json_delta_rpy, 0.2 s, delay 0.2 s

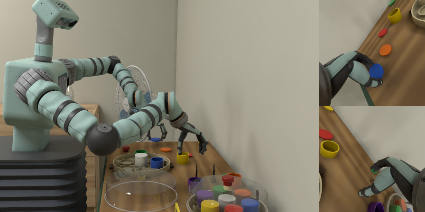R 570 -180 950, -1 0 -100, 98 19 -1, 66, tips 13 0 104, 17 78 105, 4 79 105. L 478 197 892, 0 0 -100, -97 26 0, 42, tips 13 -11 104, 18 -66 105, 3 -65 105. Base. Camera 348 -1365 1330, 9 98 -18, 100 -9 2

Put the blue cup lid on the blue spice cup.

{"right": {"position": {"x": 39.1, "y": -25.9, "z": -0.9}, "rotation": {"roll": 0.0, "pitch": 0.0, "yaw": -4.5}}, "left": {"position": {"x": -3.2, "y": -47.0, "z": 7.3}, "rotation": {"roll": -0.1, "pitch": -0.1, "yaw": -7.8}, "grip": 0.33}}
